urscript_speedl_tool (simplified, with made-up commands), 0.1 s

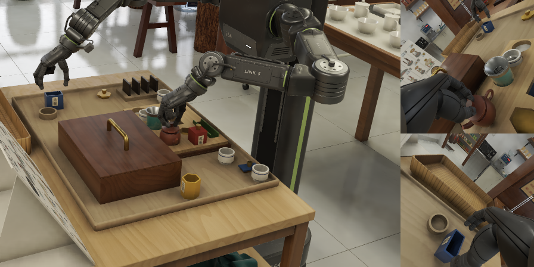R -374 728 1654, 0 100 0, -91 0 -42, 59, tips 12 4 105, 20 75 106, 5 75 105, -8 34 55, -18 33 50. L -13 732 1461, 0 100 0, 99 0 17, 7, tips 12 -31 104, 20 -51 105, 5 -50 104, -9 -36 47, -18 -35 43. Base. Camera 1614, 4 46 89, 100 -9 0

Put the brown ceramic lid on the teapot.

right: speedl(in_tool([0.014, 0.003, 0.078, 0.00, 0.00, 0.00]), a=5)
right: rq_move(68)
right: set_thumb([0.000, 0.000, 0.000])
right: set_index([0.000, 0.000, 0.000])
right: set_middle([0.000, 0.000, 0.000])
right: set_ring([0.000, 0.000, 0.000])
right: set_little([0.000, 0.000, 0.000])
left: speedl(in_tool([-0.003, 0.006, 0.032, 0.00, 0.00, 0.00]), a=5)
left: rq_move(255)
left: set_thumb([-0.004, -0.019, -0.009])
left: set_index([-0.003, 0.011, -0.002])
left: set_middle([0.000, 0.000, 0.000])
left: set_ring([0.000, 0.000, 0.000])
left: set_little([0.000, 0.000, 0.000])
set_base([0.000, 0.000, 0.00])
